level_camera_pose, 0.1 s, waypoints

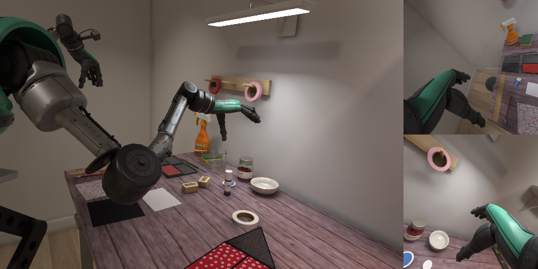R 132 191 863, 49 84 21, 81 -54 23, 96, tips 15 -12 123, 21 105 124, 4 106 126, -13 107 121, -28 104 102. L -418 88 1035, 0 100 0, -21 0 -98, 96, tips 15 12 123, 21 -106 124, 4 -106 125, -13 -107 122, -28 -104 102. Camera 449, 1 25 97, 100 -5 0
R533548466549584521581446523096t500500500i500500500m500500500r500500500l500500500 L396522509500600500479500402096t500500500i500500500m500500500r500500500l500500500

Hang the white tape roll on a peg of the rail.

R535559450533594513592465518096t500501500m500499500
